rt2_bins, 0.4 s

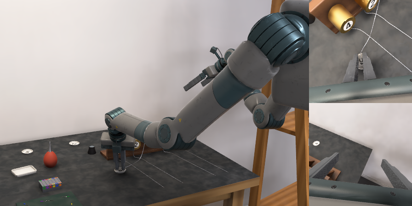R 734 -444 1073, 77 -4 -64, -5 -100 0, 128. L 740 71 822, 21 -33 -92, -84 -54 0, 13. Camera -353 1260 1572, 59 -76 -28, -78 -62 4

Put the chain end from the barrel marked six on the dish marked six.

0 128 128 128 128 128 128 0 127 130 144 128 128 128 184
